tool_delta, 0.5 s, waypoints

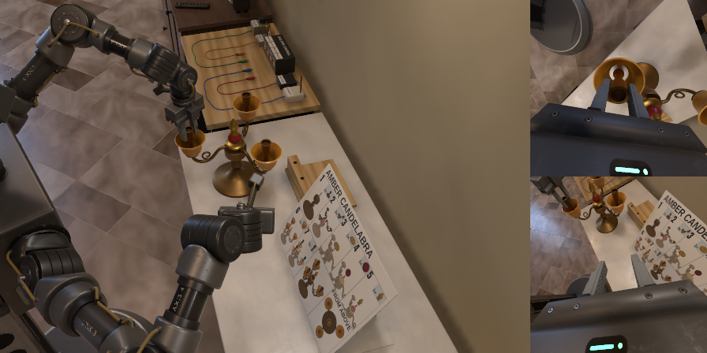R -40 839 698, 3 67 74, 100 0 -5, 44. L -236 976 1122, 0 100 0, 65 0 76, 31. Base. Camera 1215, -1 72 69, 100 1 0

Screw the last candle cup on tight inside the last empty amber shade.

R500500500 L500500500500500623469 B500500500
